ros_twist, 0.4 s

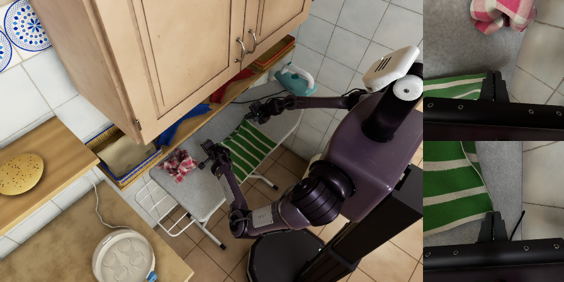R 608 -247 938, 65 10 -75, 76 -1 65, 2. L 627 54 939, 63 -23 -74, 76 -1 65, 1. Base. Camera 51 623 2140, 40 -42 -81, -74 -67 -2

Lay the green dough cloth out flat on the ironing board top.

right_twist: {linear: {x: 0.022, y: -0.002, z: -0.009}, angular: {x: 0.00, y: 0.03, z: 0.00}}
right_gripper: {position: 0.000}
left_twist: {linear: {x: 0.023, y: 0.007, z: -0.012}, angular: {x: 0.02, y: 0.03, z: 0.00}}
left_gripper: {position: 0.000}
cmd_vel: {linear: {x: 0.000, y: 0.000}, angular: {z: 0.000}}
